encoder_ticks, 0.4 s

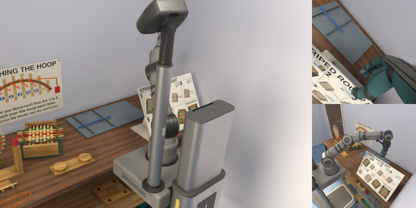R joints 21 46 -48 45 39 93 -53, 441 -314 291, -48 0 -88, 88 1 -48, 35, tips 13 16 104, 18 63 105, 4 63 105. Torso joints 547. Base. Camera -763 869 990, 64 -62 -46, -67 -74 8
2287,2572,1507,2561,2494,3111,1447,35,13,16,104,18,63,105,4,63,105,547,0,0,2048

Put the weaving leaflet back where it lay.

2283,2575,1477,2677,2515,3034,1358,32,13,17,104,18,62,105,4,61,105,547,0,0,2048
